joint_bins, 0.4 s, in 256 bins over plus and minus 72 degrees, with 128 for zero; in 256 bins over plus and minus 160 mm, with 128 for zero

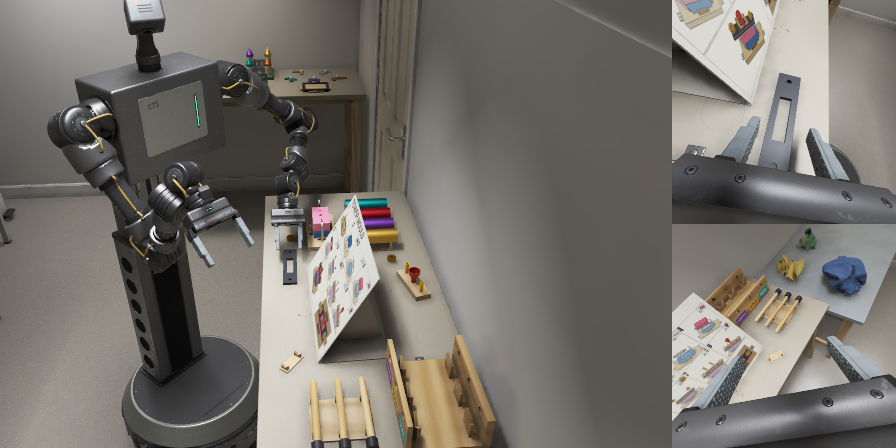R joints 26 -10 1 131 -34 -112 -150, 556 -200 1197, 73 -6 -68, -8 -100 0, 106. L joints 3 56 -52 124 -13 -32 -137, 357 204 917, 48 -52 -71, -73 -68 0, 60. Torso joints 911. Base. Camera 1453 -922 1968, -53 66 -53, 78 63 0

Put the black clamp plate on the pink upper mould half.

128 128 128 128 128 128 128 246 129 127 128 127 127 129 128 140 128 128 128 128
